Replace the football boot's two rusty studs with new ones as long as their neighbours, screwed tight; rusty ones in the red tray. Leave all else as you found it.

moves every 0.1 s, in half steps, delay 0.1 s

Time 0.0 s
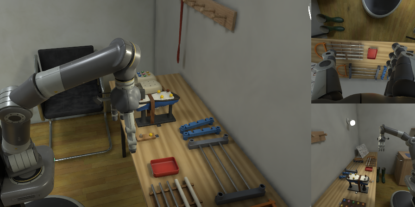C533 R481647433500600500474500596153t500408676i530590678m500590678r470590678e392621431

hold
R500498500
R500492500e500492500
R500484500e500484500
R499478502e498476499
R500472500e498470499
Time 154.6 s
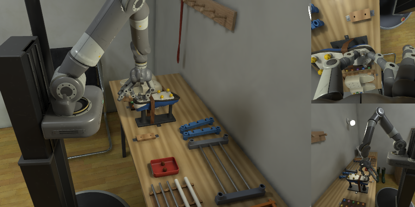C533 R489687554500600500401500486026t500475675i530616665m500524678r470618663e482546486

R500500500500398500500i500505495r500504496
R500500500500398500500
R500500500500402500500t500501500m500498500e534528476
R500502500500432500500t500504500i500501499m500495500e533528477
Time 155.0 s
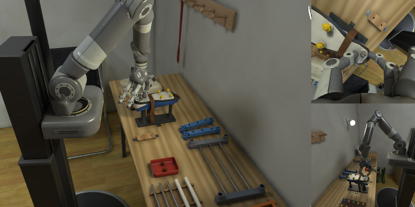C533 R489687554500600500442500419026t500474675i530623658m500524678r470622659e488550482

R500502500500470500500
R498502499500492500500m500495500
Rt500504500m500495500
Rm500495500
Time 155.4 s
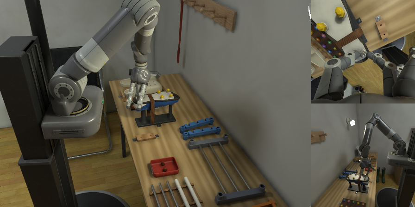C533 R489687554500600500471500404018t500478675i530624657m500519678r470619662e492554479

R500498500500500500500t500504500m500495500r500506495
Rt500502499m500496498
R500500500t500512495i500497503m500480491r500502498
Rt500522490i500495505m500466481r500496503
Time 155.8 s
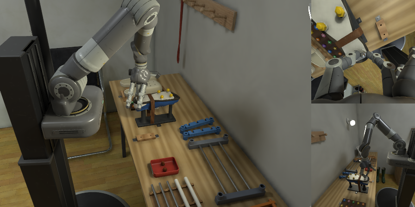C533 R489687554500600500471500404014t500479676i530624657m500517679r470622659e492554479

R500500500500502500500t500526487i500492506m500461476r500491507
R500498500500534500500i500492506m500462478r500492506
R500498500500574500500t500526488i500492506m500461478r500492506
R500498500500594500500i500492505r500492505e464470526
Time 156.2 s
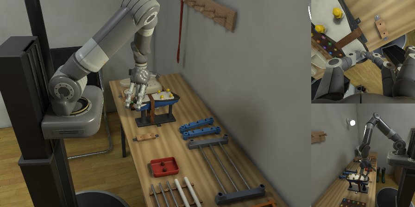C533 R489687554500600500461500408010t500481675i530617663m500515677r470616664e492553479

R500498500500602500500t500525488i500492505r500492505
R500498500501604498500i500492505r500492505
R501498498500602500500i500492505m500461477r500492505
R501498498500602500500i500492504r500492505
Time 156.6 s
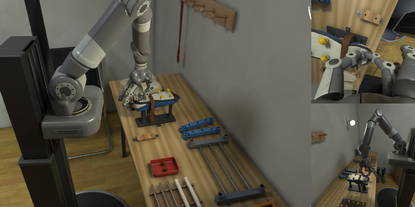C533 R489687554500600500405500470010t500482675i530607669m500515677r470606671e483547486

R501498498500604500500i500492504r500492504
R501498498500606500500i500493504
R501498498498608499500
R501498498498588499500i500496503r500497501
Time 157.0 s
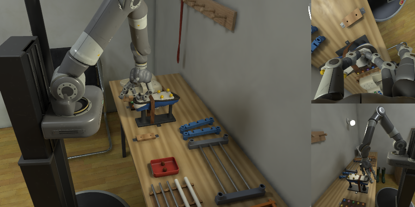C533 R489687554500600501408499539010t500482675i530599674m500515677r470598675e479544489

R501498498500542500500
Rt500514494i500499500m500477489r500499500
R501498498500498500500t500501499i500501499m500497499r500501500
R501498498500496500500t500499500m500501500r500502499
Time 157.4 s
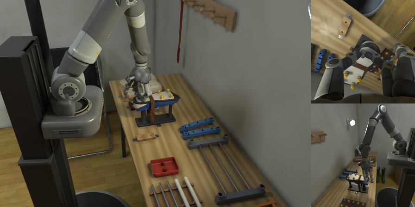C533 R489687555500600500431499572010t500482675i530595676m500515677r470595676e476543492

Rt500497500i500502499m500502500
R501498498498478499500t500497500m500503500
R498498499499436497500t500494500i500507496m500505499r500507497
R498498499500406500500t500496501i500516491m500506500r500515492
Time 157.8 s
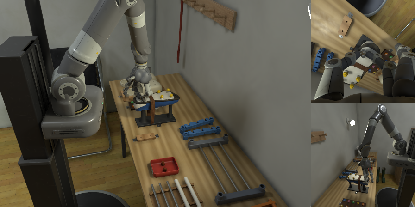C533 R489687554500600500425500566017t500479675i530597675m500519678r470597675e476543491

R501498498500396500500t500497501i500517490m500505500r500517490
R503500499500396500500t500498501i500516490r500516489
R500500500500396500500i500513491m500501500r500515489
R499500502500396500500i500510492
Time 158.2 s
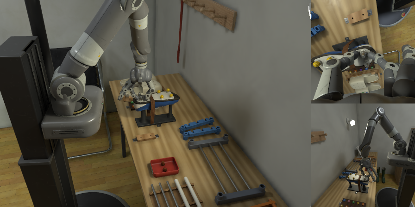C533 R489687554500600500400500496026t500475676i530613666m500524678r470613666e481545487

R500500500500396500500i500507494r500507494
R500500500500396500500
R498500499500400500500i500505496r500501499e533526477
R500502500500416500500t500505500i500504496m500496500e541534472
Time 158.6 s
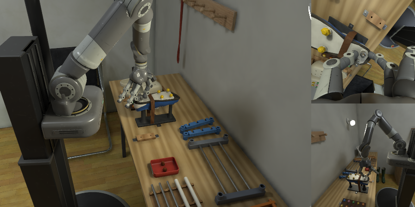C533 R489686554500600500434500425027t500474676i530621660m500524678r470622659e487549482

R500502500500450500500i500503497
R500502500500482500500t500505500
R498502499500496500500t500505500m500496500
Rt500505500m500496500
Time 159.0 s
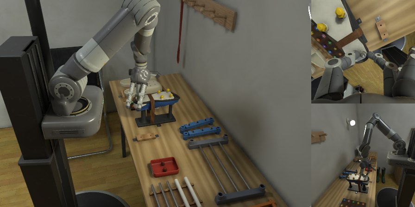C533 R489687554500600500471500404019t500478676i530624657m500521678r470622659e493554479

Rt500501500m500496500
Rt500499500m500496501
Rt500503499m500497499
R500500500500516500500t500515494i500496504m500482492r500499500
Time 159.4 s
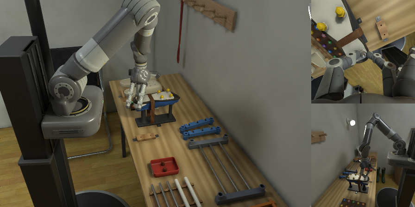C533 R489687554500600500471500404015t500480676i530624657m500518678r470623659e493554479

R500500500500554500500t500525489i500493506m500468483r500496503
R500500500500586500500t500529485m500462477r500492506e472476520
R500498500500600500500t500528486i500492506m500462478r500493505e461470527
R501498498500602500500i500492506r500495503
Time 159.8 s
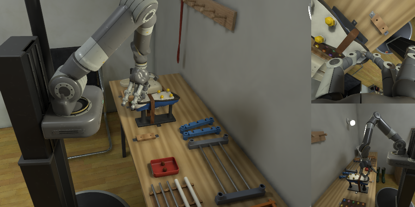C533 R489687554500600500438500421010t500482675i530619662m500516677r470615665e490551481

R501498498500602500500i500492506r500499501
R499498497500602500500i500492505r500501499
R498498499500602500500i500492505
R501498498500602500500i500492505
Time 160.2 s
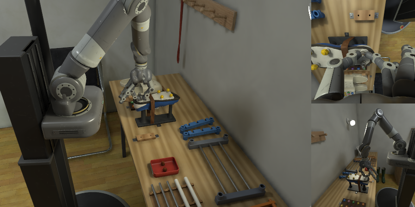C533 R489687554500600500401500489010t500482675i530610668m500516677r470607671e483547486

R501498498500604500500i500492505r500503498
R498498499500604500500
R500498500500570500500
R500498500500526500500t500523489m500466482
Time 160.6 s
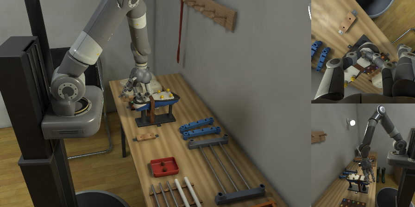C533 R489687554500600500423500564010t500483675i530601674m500516677r470604673e477543491

R500498500500502500500t500510496i500501500m500485494r500501499
R500498500500494500500t500499500i500501499m500500501r500499500
Rt500498500i500501499m500502500
R500498500500496500500t500497500m500503500
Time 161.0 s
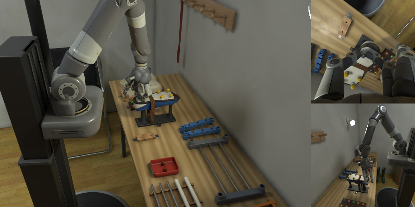C533 R489687554500600500430499571012t500482676i530601674m500517678r470602674e476543491

R501498498501464498500t500497499m500503499
R499498497501420498500t500494500i500510494m500505500r500512492
R498498499500400500500i500516490r500518488
R500498500500396500500i500516489r500524483
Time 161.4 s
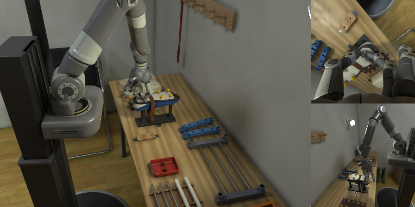C533 R489687554500600501412500547019t500478675i530602673m500520677r470598676e478544489

R502500501500396500500i500513490r500519486
R500500500498396499500i500509492m500501500r500512491
R500500500500398500500i500507494
R500500500500400500500r500505496
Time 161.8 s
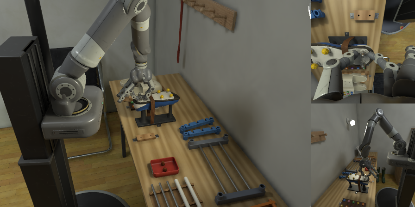C533 R489686554500600500405500468026t500474676i530620661m500523678r470617664e484547485

R500500500500400500500r500505495
R498500499500400500500i500501499r500505496e544536471
R500502500500426500500t500505500m500496500e547542467
R502504501500464500500
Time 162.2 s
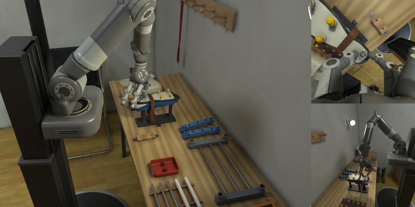C533 R489687554500600500462500408027t500474676i530624657m500524678r470621661e494555478

R500502500500488500500m500496500
R497500501t500505500m500496500
R500500500500500500500t500505500m500496500
Rm500496500
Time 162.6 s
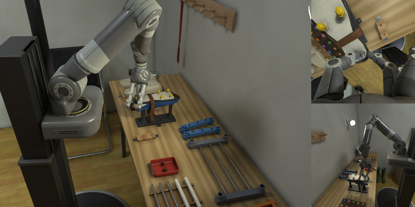C533 R489687554500600500471500404018t500479676i530624657m500520678r470622659e494556477

Rt500499500m500495500
Rt500506498i500499501m500491497r500501499
Rt500516493i500495504m500475488r500498501
R500502500500526500500t500527487i500493506m500463479r500495505e489488507
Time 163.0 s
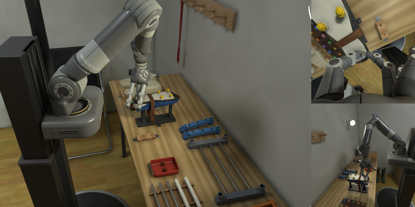C533 R489687554500600500471500404014t500480676i530624657m500517678r470622659e494556478

R498500499500568500500t500528486i500492506m500462477r500492506
R498500499500592500500i500492506m500461478r500493505e457462532
R498500499500600500500i500492506r500492506e449458538
R500498500500602500500i500492505m500462478r500492505
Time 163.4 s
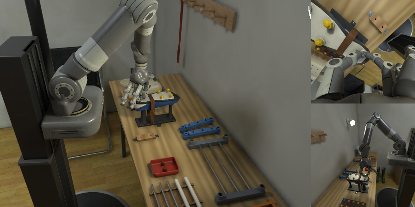C533 R489687554500600500433500425010t500482675i530616663m500515677r470614666e489551482

R500498500500602500500i500492505r500492505
R500500500500602500500i500492505r500497502
R500498500500604500500i500492505r500495503
R501498498500606500500i500492504
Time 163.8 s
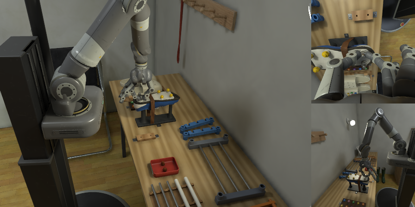C533 R489687554500600500400500495010t500482675i530607670m500515677r470606671e482546487

R500500500500608500500i500492504r500497501
R500498500498594499500i500492504r500498501
R500498500500552500500i500495503r500498501
Rt500518492i500498501m500473487
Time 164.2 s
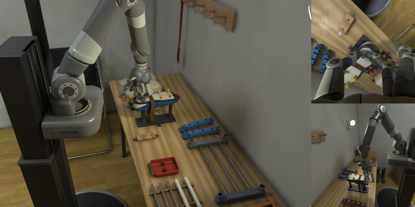C533 R489687554500600500427500568010t500482675i530598675m500515677r470602673e476543492

R501498498501498498500t500504499i500503499m500493498r500499500
R500498500498494499500t500499500i500504498m500501500r500501499
Rt500497500m500502500
R501498498500486500500t500497499m500503499
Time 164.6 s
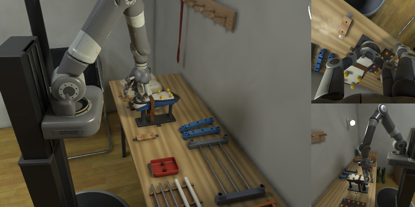C533 R489687554500600500430500571013t500481676i530597675m500517678r470600674e475542492

R501498498500446500500t500495500i500504498m500505500r500504498
R500498500500410500500t500495500i500514492m500506500r500513492
R500498500500396500500i500518489r500516489
R500500500500396500500i500518488m500502500r500515489
